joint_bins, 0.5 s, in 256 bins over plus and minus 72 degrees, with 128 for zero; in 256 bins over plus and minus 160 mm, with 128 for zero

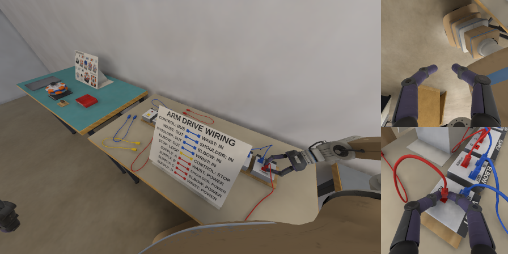R joints 42 84 -101 74 -10 54 118, 248 -477 900, 27 70 -66, 94 -34 2, 7, tips 0 -12 146, 0 11 146. L joints 143 40 -102 131 -84 58 -110, 213 262 1236, -22 3 -98, -30 -95 4, 28, tips 0 23 146, 0 -22 147. Torso joints 617. Base. Head -18 46. Camera 90 -26 1488, 66 -21 -72, -31 -95 0

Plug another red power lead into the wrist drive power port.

128 128 128 127 128 128 128 0 128 141 118 128 113 111 128 128 128 128 128 128 128 58 128 128 128 128 128 128 128 128 128 128 128 128
